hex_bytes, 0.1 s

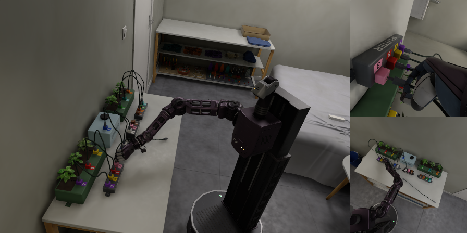R -204 983 997, -91 41 -3, -1 -11 -99, 0, tips 15 29 90, 16 43 91, 5 37 53, -9 36 47, -18 35 43. Base. Camera 1075, 7 57 82, 99 -12 0

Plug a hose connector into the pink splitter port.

81B7FE80E800800800FF8800800800800800800800800800800800800800800800800800800
